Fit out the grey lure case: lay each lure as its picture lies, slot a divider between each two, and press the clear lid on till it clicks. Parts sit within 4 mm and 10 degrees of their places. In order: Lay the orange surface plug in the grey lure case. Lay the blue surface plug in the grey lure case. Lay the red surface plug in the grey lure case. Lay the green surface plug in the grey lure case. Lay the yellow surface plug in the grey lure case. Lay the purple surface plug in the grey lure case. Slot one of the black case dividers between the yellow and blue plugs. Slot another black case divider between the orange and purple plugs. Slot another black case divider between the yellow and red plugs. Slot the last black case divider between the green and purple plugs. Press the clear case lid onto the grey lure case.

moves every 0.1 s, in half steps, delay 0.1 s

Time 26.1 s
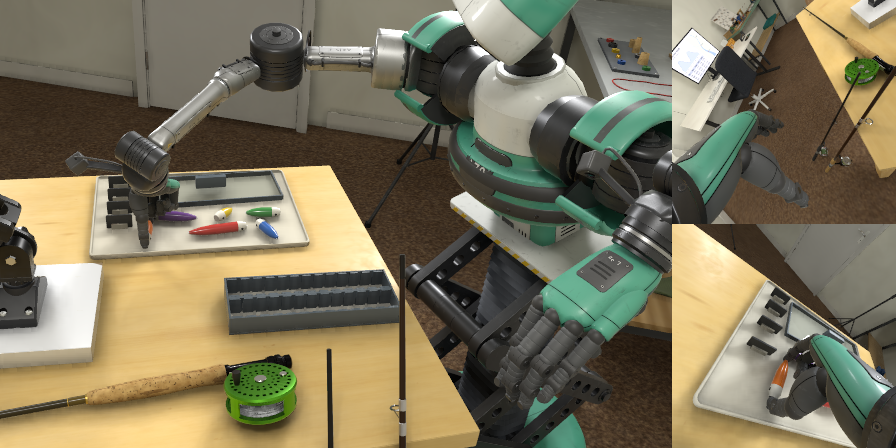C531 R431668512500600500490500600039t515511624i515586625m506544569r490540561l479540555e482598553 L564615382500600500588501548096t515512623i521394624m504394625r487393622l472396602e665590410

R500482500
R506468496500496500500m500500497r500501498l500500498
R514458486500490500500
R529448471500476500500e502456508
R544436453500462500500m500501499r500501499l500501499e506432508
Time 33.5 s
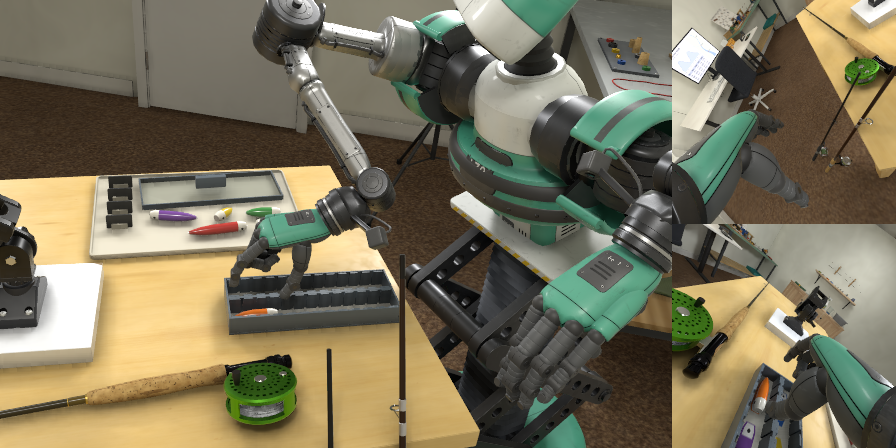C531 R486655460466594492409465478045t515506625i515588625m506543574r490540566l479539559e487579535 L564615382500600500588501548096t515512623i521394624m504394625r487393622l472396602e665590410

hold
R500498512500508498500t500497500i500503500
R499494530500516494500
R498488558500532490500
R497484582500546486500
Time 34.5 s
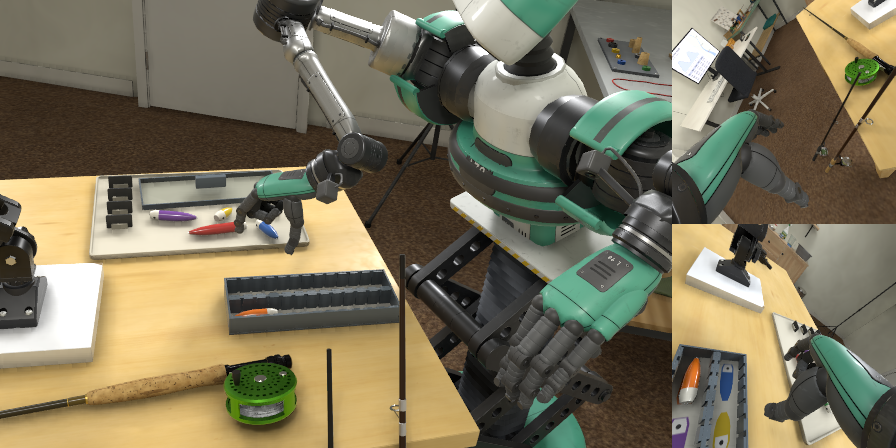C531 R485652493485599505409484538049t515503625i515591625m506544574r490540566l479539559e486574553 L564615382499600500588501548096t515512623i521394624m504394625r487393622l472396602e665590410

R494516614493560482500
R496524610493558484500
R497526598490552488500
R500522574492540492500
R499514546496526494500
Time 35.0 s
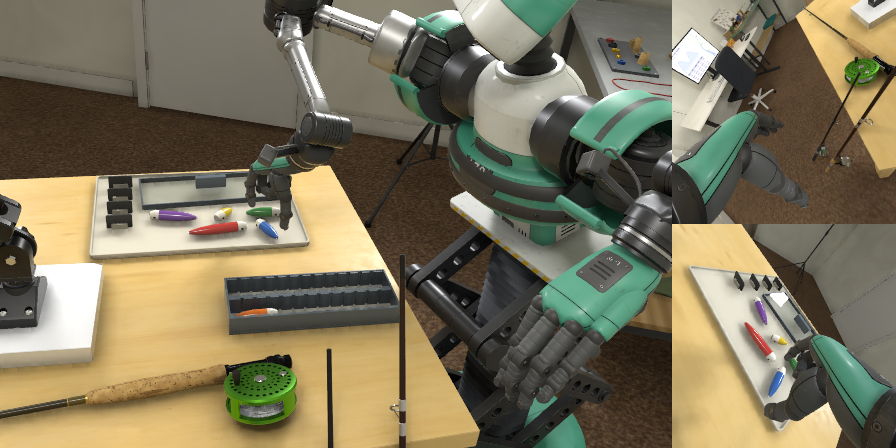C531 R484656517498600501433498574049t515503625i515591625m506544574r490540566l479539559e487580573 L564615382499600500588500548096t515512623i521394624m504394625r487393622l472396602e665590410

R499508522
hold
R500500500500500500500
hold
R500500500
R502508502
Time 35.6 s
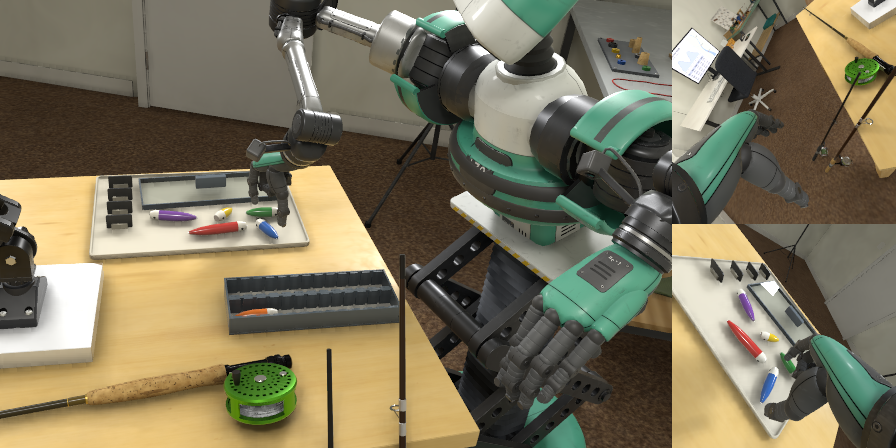C531 R484658521500600500439500579049t515503625i515591625m506544574r490540566l479539559e489582580 L564615382500600500588501548096t515512623i521394624m504394625r487393622l472396602e665590410

R502516502
R500528502
R498536500
R500532502500502500500
R500520500
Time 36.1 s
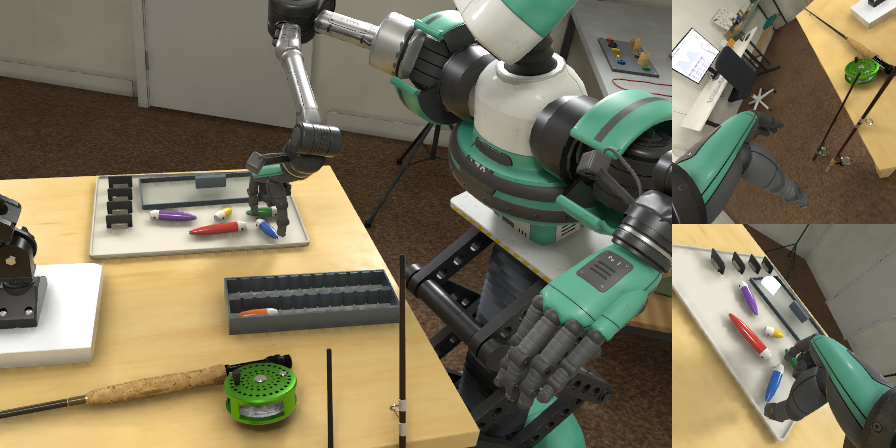C531 R484665522500600500439500579049t515503625i515591625m506544574r490540566l479539559e487585578 L564615382500600500588500548096t515512623i521394624m504394625r487393622l472396602e665590410

R498510502
R496504506
R496500508
R496498508
R498504504
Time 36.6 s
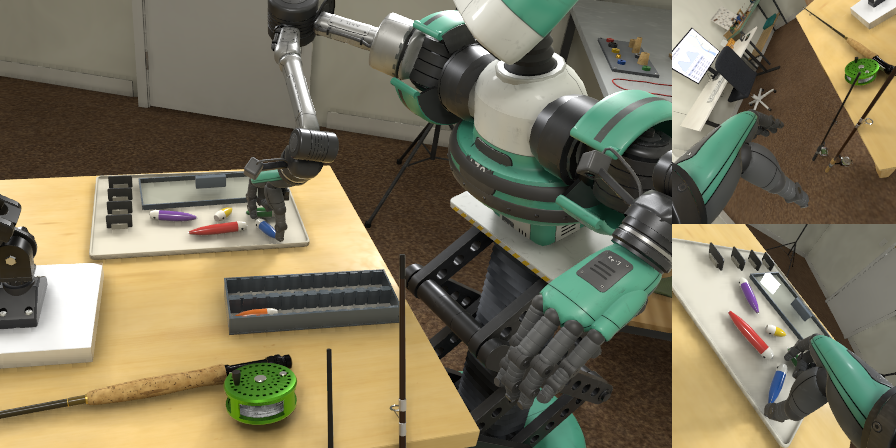C531 R483666523500600500439500579049t515503625i515591625m506544574r490540566l479539559e488585579 L564615382500600500588501548096t515512623i521394624m504394625r487393622l472396602e665590410

R500508502
hold
R500502500
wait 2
Rt500501500i500497500
Rt500504500i500495500
Ri500495500
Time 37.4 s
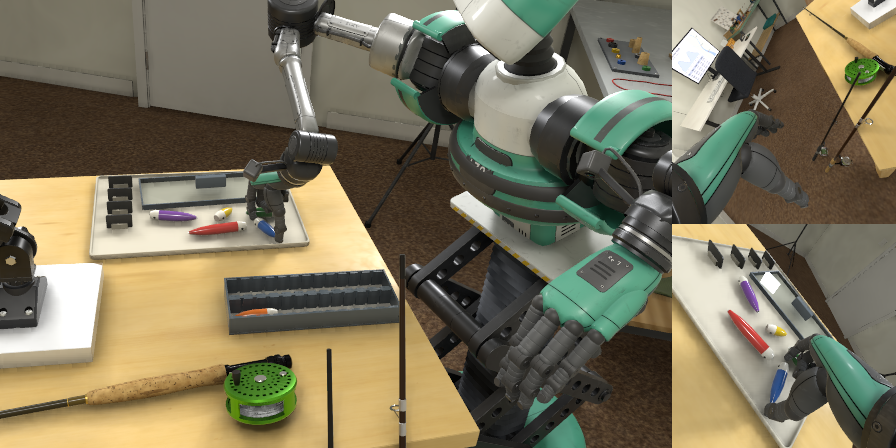C531 R483668523500600500439500579048t514503625i515589625m506544574r490540566l479539559e488586579 L564615382500600500588501548096t515512623i521394624m504394625r487393622l472396602e665590410

Ri500495500
Rt500503500i500495500
Rt500503500i500495500
Rt500499500i500499500
Rt501504500i501495500m500500499r500500499l500500499
Rt501507500i501493500m500500497r500500497l500500497
Rl501500497
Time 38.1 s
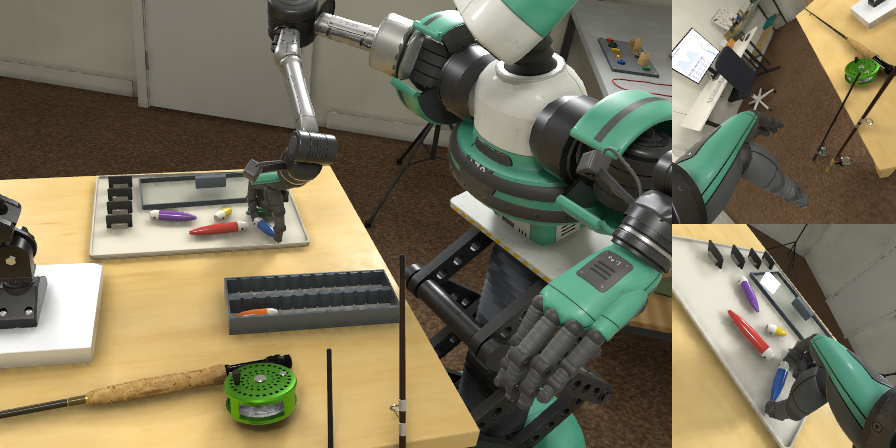C531 R483667523500600500439500579041t515507625i515582625m506544573r490540565l479539558e488586579 L564615382500600500588501548096t515512623i521394624m504394625r487393622l472396602e665590410

Rt500508500i500493500m500500497r500500497
Rm500500497r500500497l501501498
Rm500500497l500500498
R500498500m500500497r500500497l500500498
R500488500m500500497l500500498
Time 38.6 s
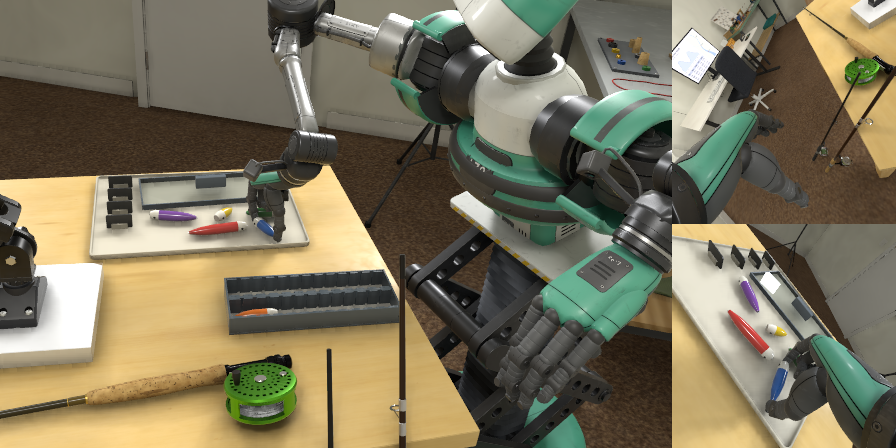C531 R483667523500600500439500579041t515507625i515582626m506544568r490540560l479539555e488586579 L564615382500600500588501548096t515512623i521394624m504394625r487393622l472396602e665590410

R500476498500498500500e504484504
R502468490500494500500m500500497r500501498l500501499
R503464478500486500500
R501456454500470500500
R500450432500456500500m500501499r499501499l500501499
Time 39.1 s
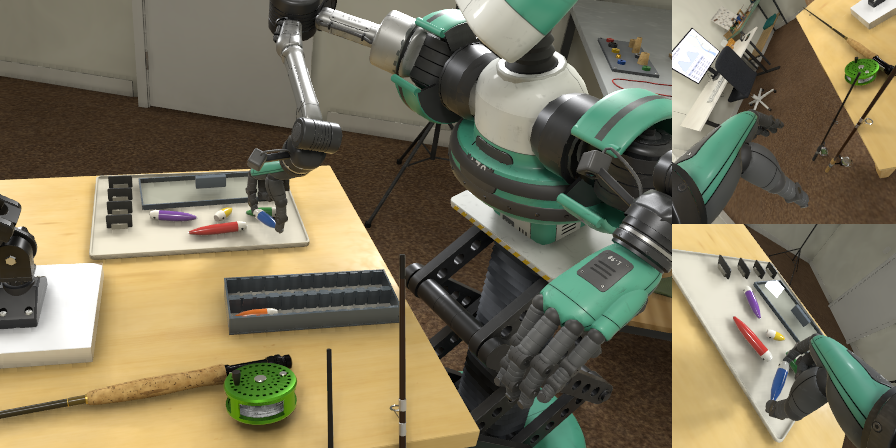C531 R483659518500600500431500572041t515507625i515582626m506544565r491541558l479540553e488582578 L564615382500600500588501548096t515512623i521394624m504394625r487393622l472396602e665589410

R503454416500446500500
R503464410500442500500
R503478406500440502500e492478448
R503492406500440502500e492482448
R503508406500440500500e492490450
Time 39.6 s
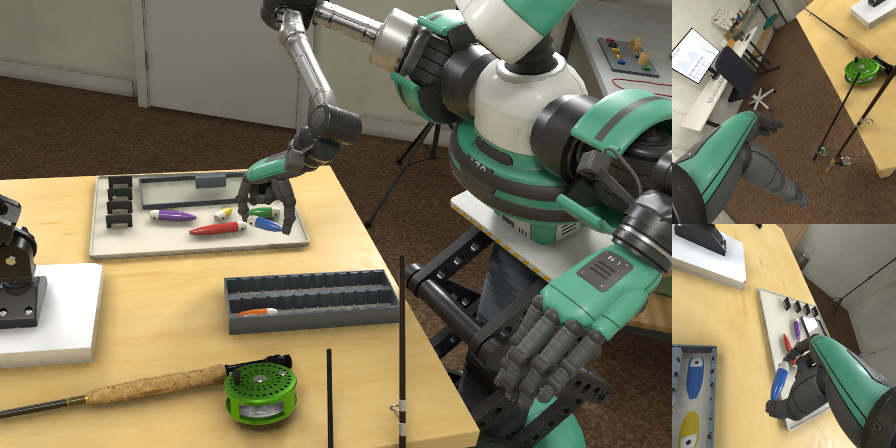C531 R484652495500600501404500529041t515507625i515582626m506545564r490542557l478541552e486575565 L564615382500600500588500548096t515512623i521394624m504394625r487393622l472396602e665590410

R501514406498440500500
R501520414498444500500
R500522424498450500500
R502520444498462500500
R501514464498476502500
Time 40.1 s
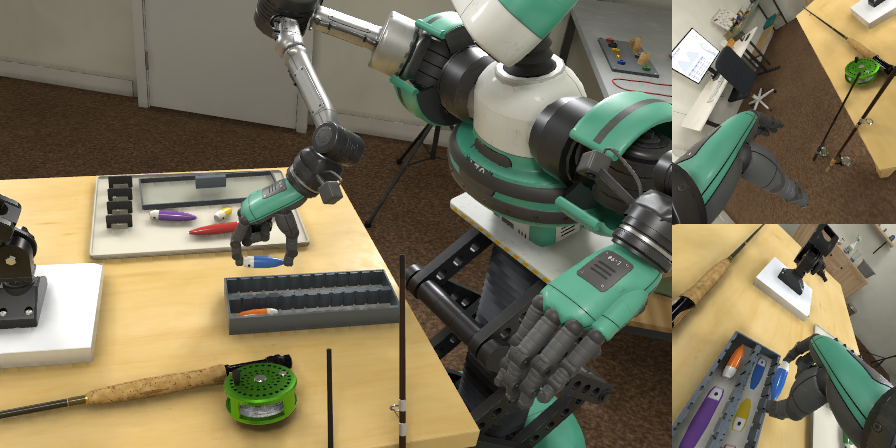C531 R485656475500600501401500484041t515507625i515582626m506545564r490542557l478541552e485576554 L564615382500600500588501548096t515512623i521394624m504394625r487393622l472396602e665590410

R501508484
R500504496498496500500
hold
hold
R500504500502502500500
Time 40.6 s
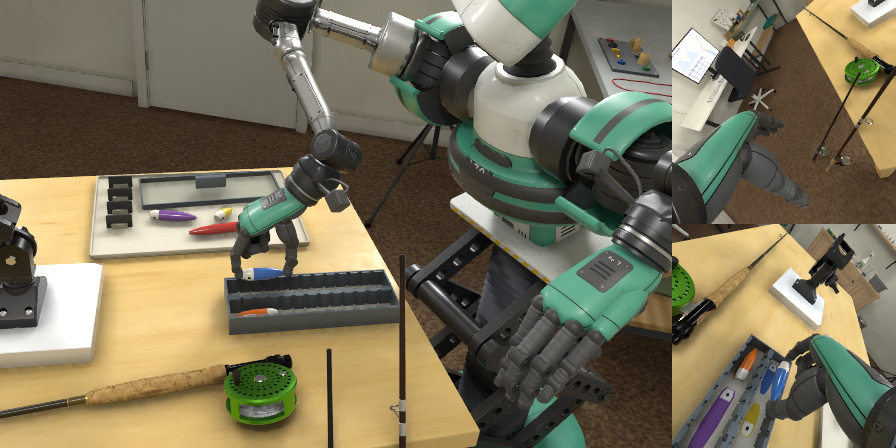C531 R485658473500600500402500479041t515507625i515582626m506545564r490542557l478541552e485577554 L564615382500600500588501548096t515512623i521394624m504394625r487393622l472396602e665590410

R500512500504502498500
R500532500
R500548500
R500546500
R500532500
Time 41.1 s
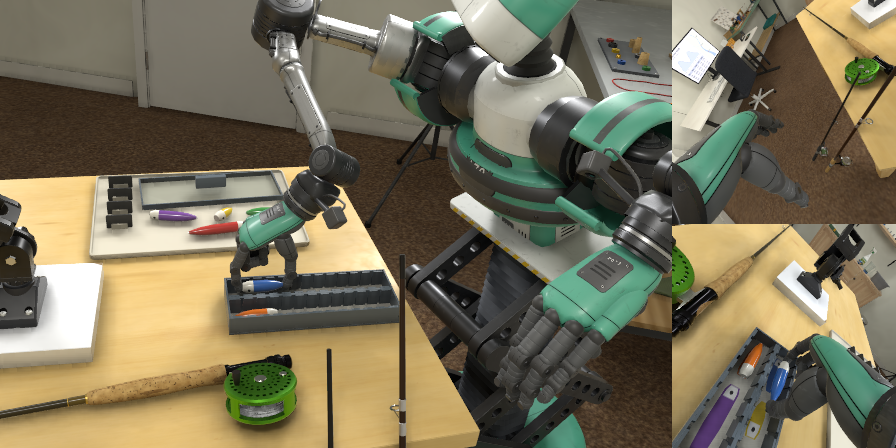C531 R485666473501600502402501480041t515507625i515582626m506545564r490542557l478541552e484581550 L564615382500600500588500548096t515512623i521394624m504394625r487393622l472396602e665590410

R502516500
hold
hold
hold
Rt500506500i501494500r500501500
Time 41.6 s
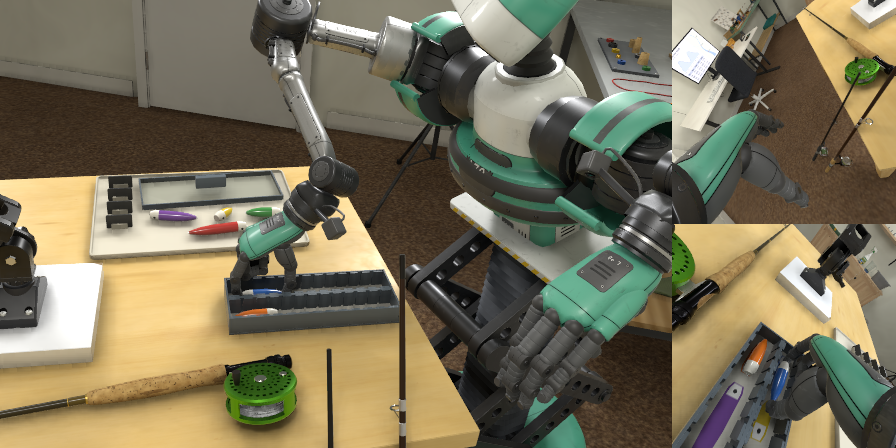C531 R485668473501600502402501480041t515507625i515582626m506545564r490542557l478541552e484582550 L564615382500600500588501548096t515512623i521394624m504394625r487393622l472396602e665590410

Rt500502500i500498500r500501500
Rt500499500i500501500r500499500
Rt500498500i500501500r500499500
Rt500498500i500502500
hold
Rt500499500
Rt501500500i500503500m500499504r500500502l500499502
Rt500501500m500499507l500500503
R500498500500500504500t500501500m500499507r500499506l500499504
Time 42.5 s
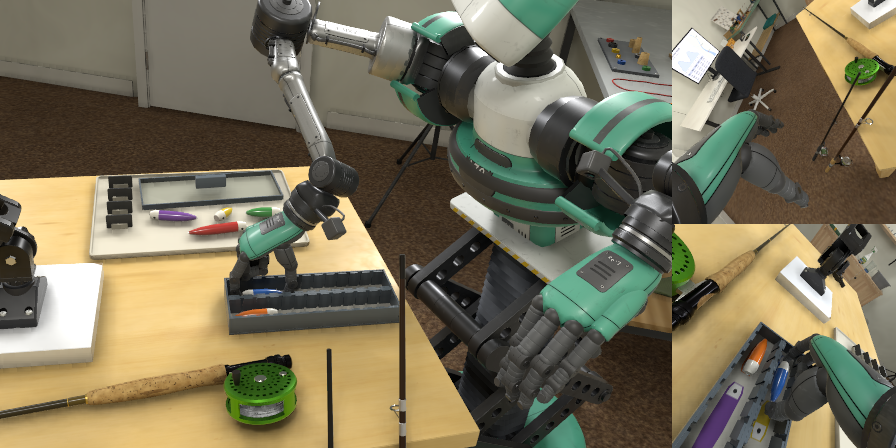C531 R486668473501600502402501480045t515505624i515587626m506544567r490541559l478541554e484582550 L564615382500600500588501548096t515512623i521394624m504394625r487393622l472396602e665590410

R502496500500500508500m500500506
R504492500497500516500r500500503
R504490502495500522500r500500502l500500502
R508488502495500528500m500500501r500500502
R510488502495500532500m500500501
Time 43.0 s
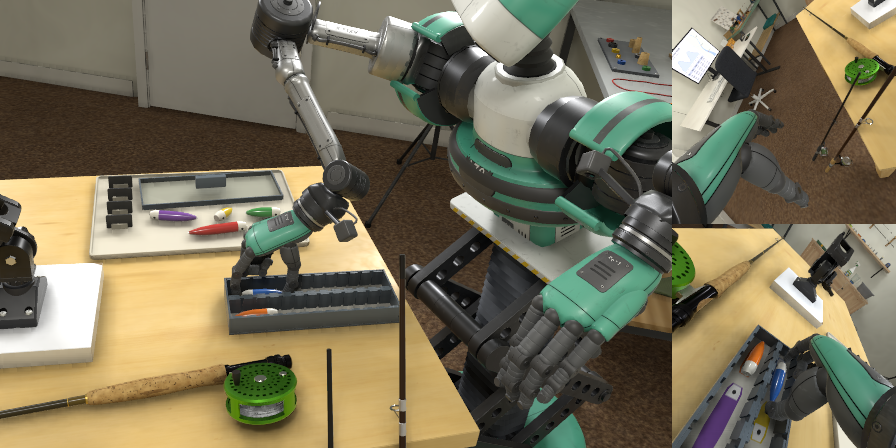C531 R486666473486599499403486480045t515506624i515587626m506544573r490540564l478540557e484582546 L564615382500600500588501548096t515512623i521394624m504394625r487393622l472396602e665590410

R510490500495500530500r500500502l501500501
R508492500495500526500
R506494502497500518500
R504496502498500512500l500499501
hold
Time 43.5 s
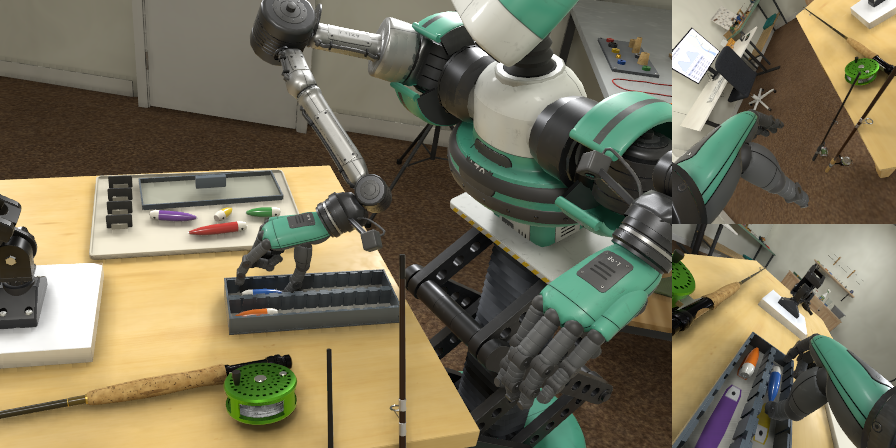C531 R487664473466594495408466481045t515506624i515587626m506544574r490540566l479540559e485582540 L564615382500600500588500548096t515512623i521394624m504394625r487393622l472396602e665590410

R502500500500500502500
hold
hold
R492500498
R484502497
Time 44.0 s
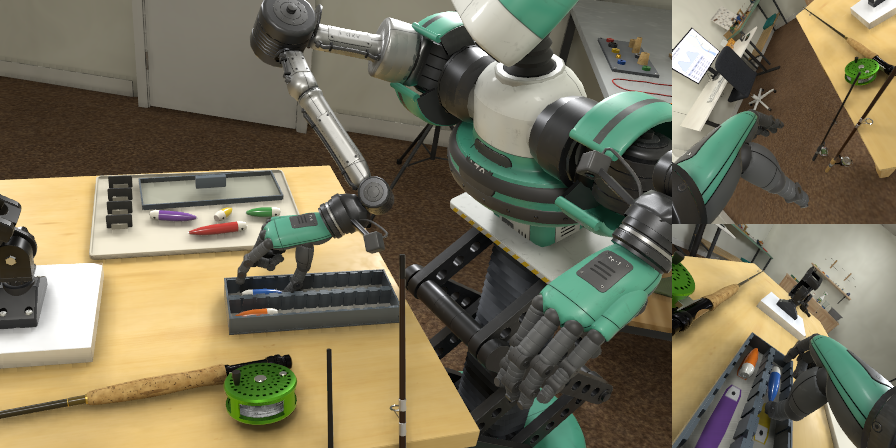C531 R486664473465594495408465481045t515506624i515587626m506544574r490540566l478539559e485582539 L564615382500600500588501548096t515512623i521394624m504394625r487393622l472396602e665590410

R480502497
R480500497
R486498498
hold
R502492500
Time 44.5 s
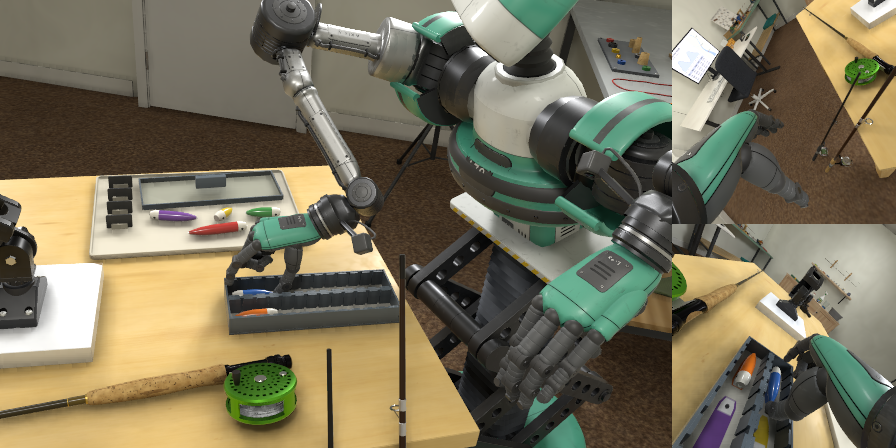C531 R483664472465594495408465481045t515506624i515587626m506544574r490540566l478539559e485582540 L564615382500600500588501548096t515512623i521394624m504394625r487393622l472396602e665590410

R504484500
R504468500
R502458502e506470512
R502462502
R502474500
